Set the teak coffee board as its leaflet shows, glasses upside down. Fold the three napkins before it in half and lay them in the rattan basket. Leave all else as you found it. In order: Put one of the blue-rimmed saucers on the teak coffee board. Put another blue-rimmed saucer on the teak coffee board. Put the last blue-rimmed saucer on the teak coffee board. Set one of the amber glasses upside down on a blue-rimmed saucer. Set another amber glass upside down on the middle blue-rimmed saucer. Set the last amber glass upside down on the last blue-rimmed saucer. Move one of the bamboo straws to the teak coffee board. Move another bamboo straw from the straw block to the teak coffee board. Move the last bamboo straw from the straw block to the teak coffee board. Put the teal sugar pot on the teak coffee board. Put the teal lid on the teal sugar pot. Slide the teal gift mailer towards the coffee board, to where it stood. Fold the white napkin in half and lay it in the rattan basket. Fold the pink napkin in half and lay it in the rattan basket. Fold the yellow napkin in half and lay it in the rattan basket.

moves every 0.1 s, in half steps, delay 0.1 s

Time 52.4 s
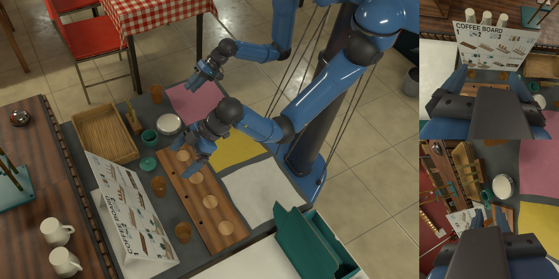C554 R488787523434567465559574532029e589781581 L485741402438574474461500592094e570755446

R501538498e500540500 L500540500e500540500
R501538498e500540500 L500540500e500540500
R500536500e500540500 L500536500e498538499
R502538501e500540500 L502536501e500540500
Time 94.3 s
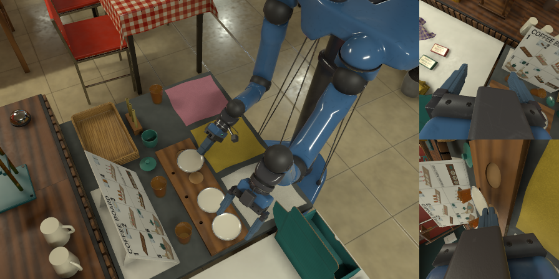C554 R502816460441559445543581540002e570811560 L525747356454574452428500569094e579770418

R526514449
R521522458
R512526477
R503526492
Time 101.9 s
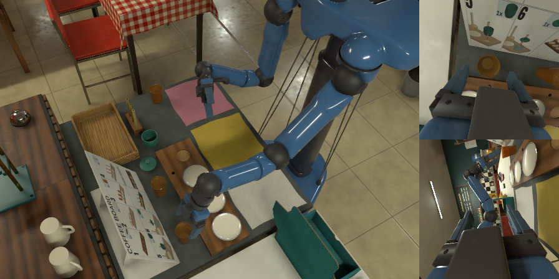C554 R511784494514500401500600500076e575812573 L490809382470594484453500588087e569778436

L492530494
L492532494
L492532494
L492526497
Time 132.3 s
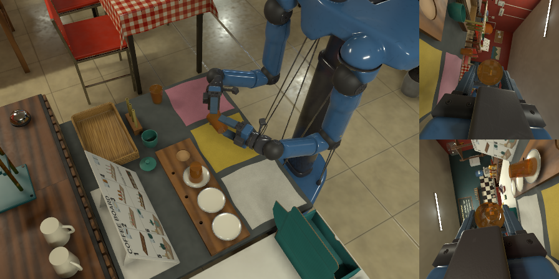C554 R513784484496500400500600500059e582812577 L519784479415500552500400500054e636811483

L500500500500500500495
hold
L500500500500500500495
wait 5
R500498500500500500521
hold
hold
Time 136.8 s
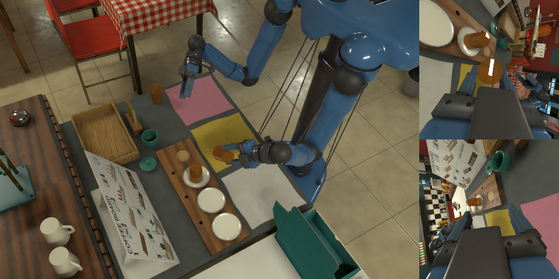C554 R480793522477560424473571565083e554809572 L525792443428563529466431564051e611809464

R463510539528504513500 L485514466472500487500
R464508541526504512500 L487514465472500487500
R463506539526504512500 L487514465474500485500
R463508539528504513500 L487514465474500485500
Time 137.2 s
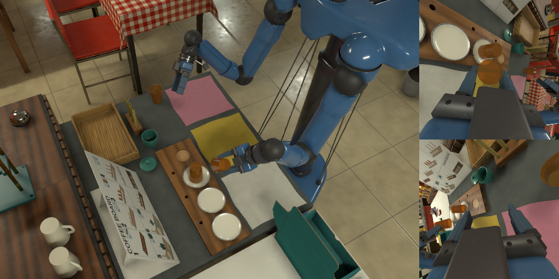C554 R472795531469572438469554578083e548807571 L521796435436575515459451577051e604807461

R463508539528504513500 L485512466472500487500
R463508539526504512500 L487512465472498487500
R463506539526504512500 L487512465471500486500
R464508541528504513500 L487512465471500486500
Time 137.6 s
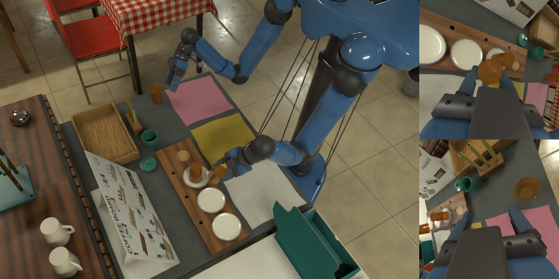C554 R464797539461579452467536587083e544806571 L518798428444583500455470584051e598805460

R463510539528504513500 L487510465472500487500
R459516537527504510500 L487512465475500486500
R457530533526506505500 L487522468477500488500
R460542527527508500500 L486534475482500491500
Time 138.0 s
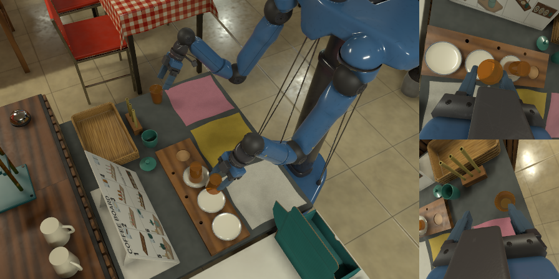C554 R454801548453584473468512594083e541805570 L515803419454587481454495588051e594804460

R467538520523508500500 L488540483491498496500
R476528515516506502500 L490538493
R488514509509504502500 L497522498499500502500
R499504502
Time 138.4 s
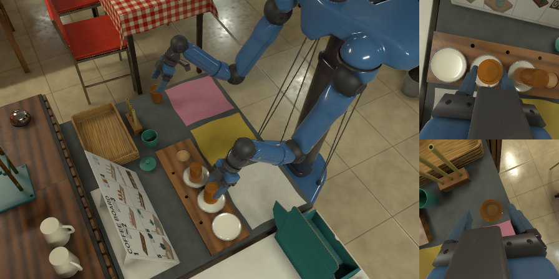C554 R449808551452587486472500596083e540804568 L513810416456587477453500588051e596805462

L502498501
hold
hold
L502506501498500499500
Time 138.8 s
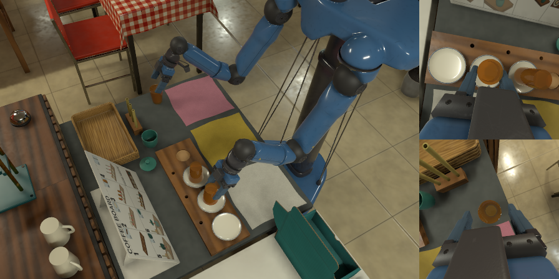C554 R449808551452587486472500596083e540805568 L513810417456587477453500588051e596805462

L503514502497500498500
L504518505496500499500
L505516504496500499500
hold
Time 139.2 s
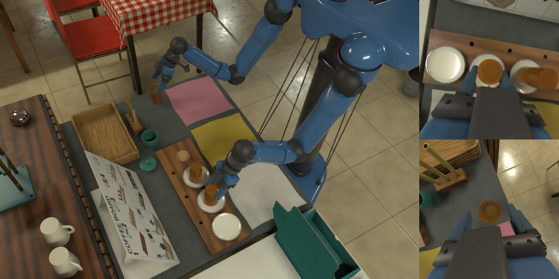C554 R449808551452587486472500596083e540805568 L513814417457587474453503588051e598806463

L500502500
hold
hold
hold
hold
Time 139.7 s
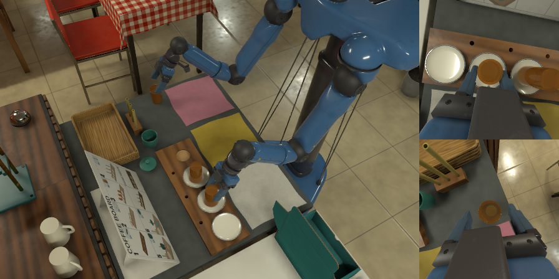C554 R449808551452587486472500596083e540805568 L513814417457587474453503588051e599806464

L502496501
hold
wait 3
L500500500
L500502500
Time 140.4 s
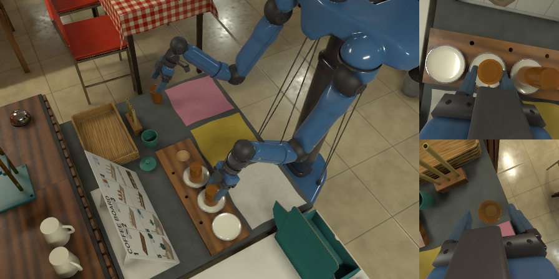C554 R449808551452587486472500596083e540805568 L513814417457587474453503588051e598806464

L500504500
L502504501
L502504501
L500502500
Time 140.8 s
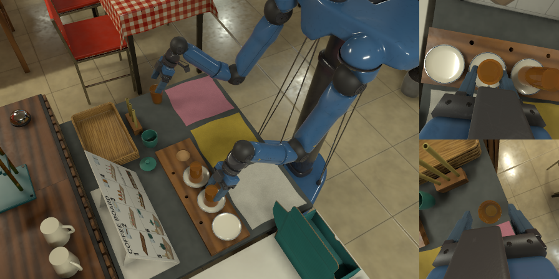C554 R449808551452587486472500596083e540805568 L513815417457587474453503588051e599806464

L501504498
L501504498499500502500
hold
hold
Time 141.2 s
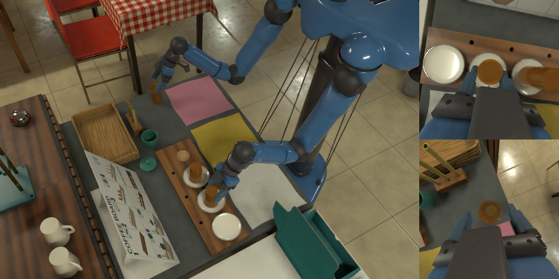C554 R449808551452587486472500596083e540805568 L513816417456586474453503588051e600807464

L500502500
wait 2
R498506499
R497514498
R497522498 L500500500
R494526498 L500500500500500500512
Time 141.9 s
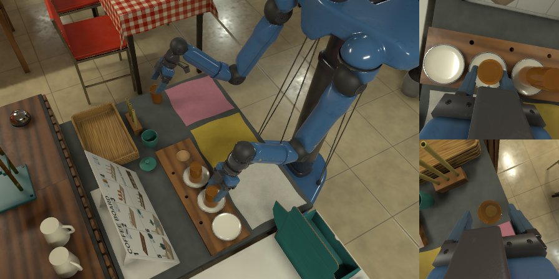C554 R448810551452587486472500596083e542805568 L513816417456586474453503588051e600807464

R495530496
R497530498 L500500500500500500524
R498524499
R498516499
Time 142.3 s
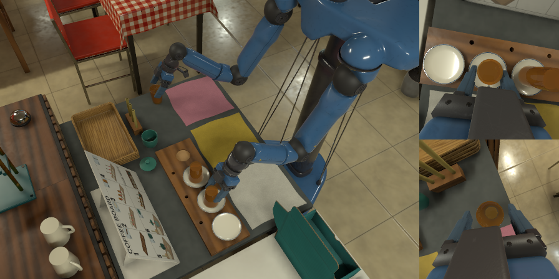C554 R447817550452587486472500596083e544806569 L513816417456586474453503588069e600807464

hold
hold
hold
R500500500
R500500500500500500495 L500498500
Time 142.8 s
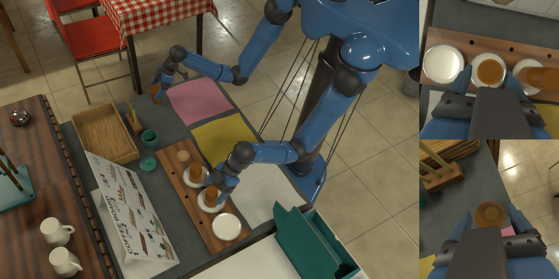C554 R447818550452587486472500596083e544806569 L513816417456586474453503588075e600807464

L502490501
L502480501
L502472501
R500498500500500500495 L503466502
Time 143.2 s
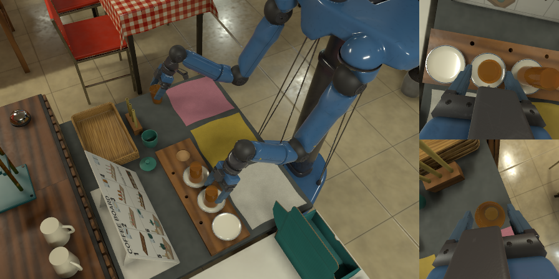C554 R447818550452587486472500596074e544806569 L514811417456586474453503588075e598806463

L503460502
R500500500500500500495 L502460501
L502470501
R500500500500500500495 L502478501
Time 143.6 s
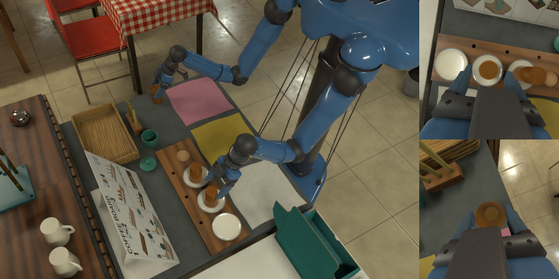C554 R447818550452587486472500596064e544806569 L514804418456586474453503588075e595804462

L503488500
R500498500500500500495
L500500500
R500500500500500500495
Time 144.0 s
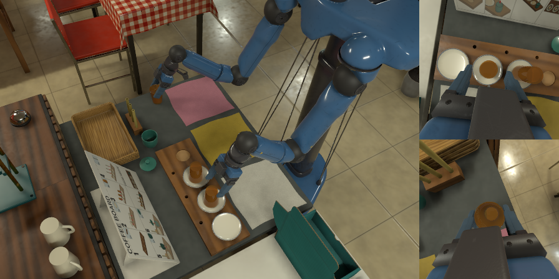C554 R447818550452587486472500596060e544806569 L514803418456586474453503588075e594804461

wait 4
L500500500
hold
hold
R504480501 L504496505506500502500
R508460499497500500500 L509492512512500504500
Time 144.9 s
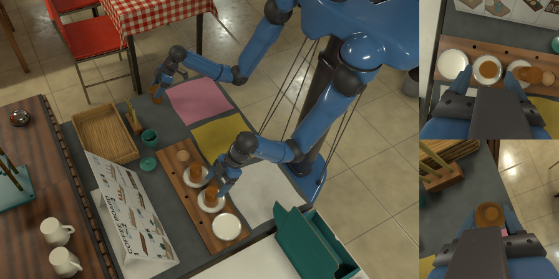C554 R448815550452587486472500596060e544806569 L515802419455586477453500588075e594804461

R516446492493500500500 L516488519518500509500
R528442483488498496500 L519484524525500514500
R537450471479496494500 L521480526526500515500
R543462463472494491500 L520480527526500512500
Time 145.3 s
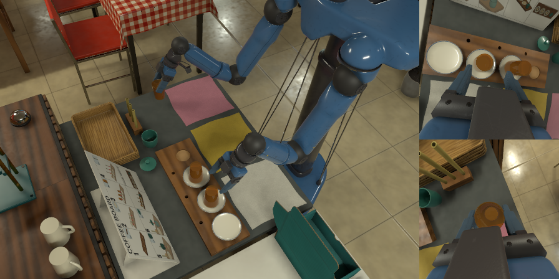C554 R454804545455586474471513595060e541805569 L519799424447584492454479586075e597805460

R545468461470492490500 L518482526526500512500
R545468461470494490500 L518482526528500513500
R545476457470496490500 L520482527528502513500
R547484451471496488500 L518480526526502515500
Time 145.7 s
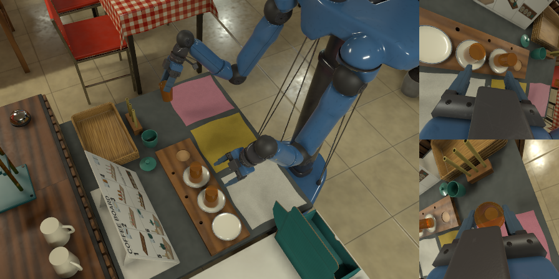C554 R464799536463581454469536588060e543806570 L523795430439579509457458580075e602806459

R549486449470496487500 L514484528526500515500
R546486449470496487500 L510488530528500513500
R545488451470496487500 L505490534526500512500
R547488451470496487500 L502490534525500514500
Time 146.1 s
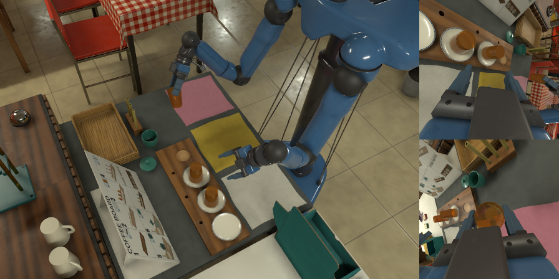C554 R474796525472571436471557577060e548808570 L524792437431569524463438569075e607808460

R547488451470496487500 L502490534526500515500
R546488452471496488500 L502492534526500515500
R546486452472496487500 L502492534526500515500
R546486452471496486500 L502490534526500515500
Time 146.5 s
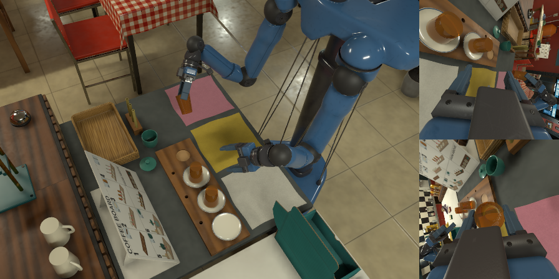C554 R483794515480560423475573563060e556810570 L525791443425556535470424557075e613810465

R543486453470496487500 L502490534528500513500
R543486453470496487500 L502492534528500513500
R546484452471496488500 L502492534525500514500
R547484455471496488500 L503490532525500514500
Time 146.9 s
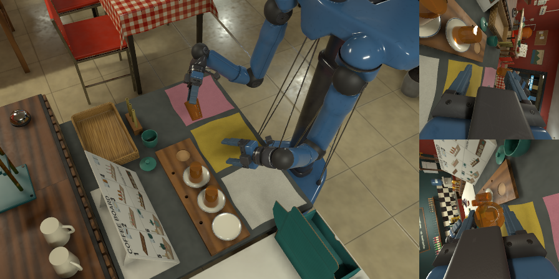C554 R493791504487543411482588545060e565811571 L525789451420540544478411540075e619811471

R547484455470496487500 L503488532526500515500
R545486454470496487500 L503490532526500515500
R544486455471498488500 L503490532526500515500
R543484457472498487500 L501490531526500515500
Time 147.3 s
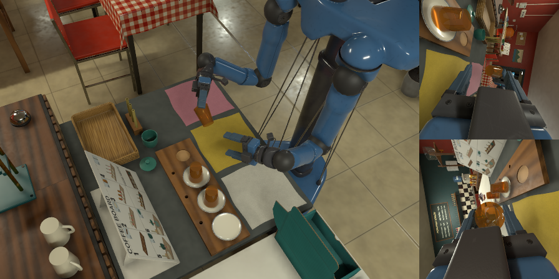C554 R503787494492523403490597524059e574812573 L526786458416521550488403521075e626812477

R545484457472496487500 L503490532525502514500
R544486458471496488505 L504490531525502514500
R534488465476498489500 L502492524520500513500
R522490477483498492500 L502494517514500508500
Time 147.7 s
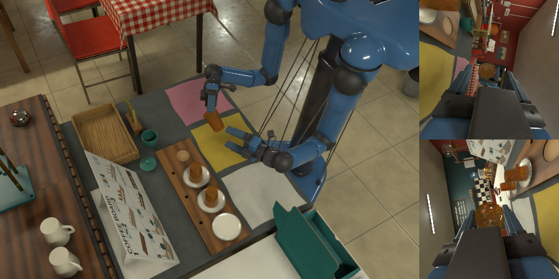C554 R512784485496504400499600504059e581812576 L526784464415503553498400503075e632812482

R513494490 L501496508508500503500
hold
hold
R500500500498500499500
hold
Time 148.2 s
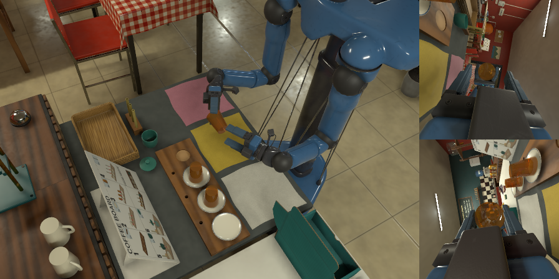C554 R514784484497500400501600500059e582812577 L526784465415500553500400500075e633812483

hold
hold
L496500509
L491500518500500500497
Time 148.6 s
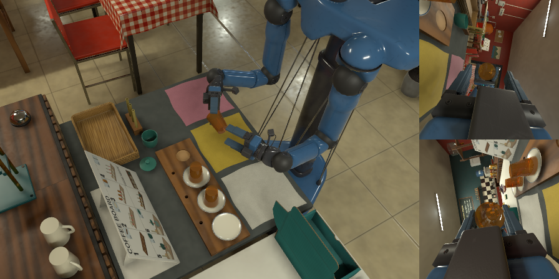C554 R514784484496500400501600500059e582812577 L525784467415500553500400500075e633812483

L486500529
L482500537
L481502538
L482500537
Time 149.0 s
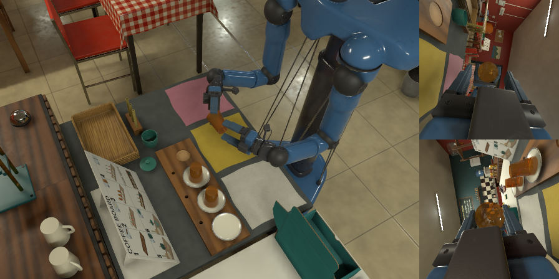C554 R514784484496500400501600500059e582812577 L521784475415500553500400500072e635811483

L486500529
L490500523
L496500512500498500500
hold
